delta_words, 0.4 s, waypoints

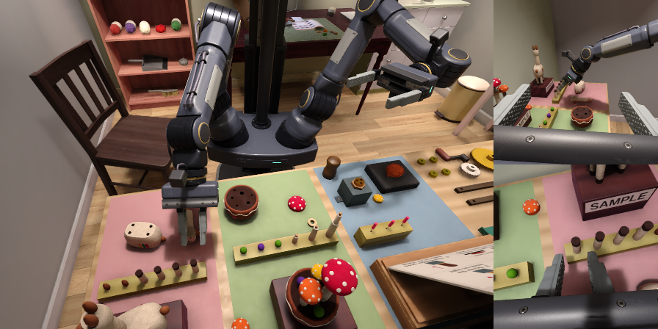R -104 495 249, 4 76 -65, -100 0 -6, 28. L 276 277 488, -92 7 -38, -37 13 92, 110. Base. Camera 591, 1 73 69, 100 -2 0

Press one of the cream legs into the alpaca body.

R down 14 near 12 cw 1 L right 0 tipaway 0 B500500500
